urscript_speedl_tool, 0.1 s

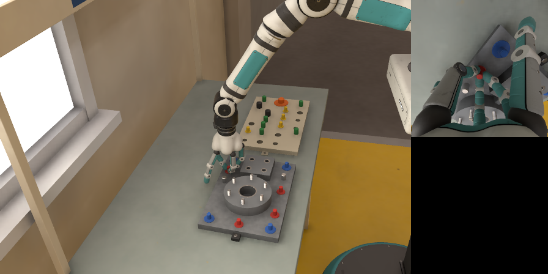R 6 907 1140, -1 100 1, 82 1 -57, 6, tips 0 -11 146, 98 -32 141, 7 9 146, -6 9 145, -89 -29 145. Base. Camera 942, -5 56 83, 100 8 0

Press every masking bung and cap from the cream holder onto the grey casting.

speedl(in_tool([-0.004, -0.007, -0.032, 0.00, 0.00, 0.00]), a=5)
rq_move(255)
set_thumb([0.000, 0.000, 0.000])
set_index([0.000, 0.000, 0.000])
set_middle([0.000, 0.000, 0.000])
set_ring([0.000, 0.000, 0.000])
set_little([0.000, 0.000, 0.000])
set_base([0.000, 0.000, 0.00])
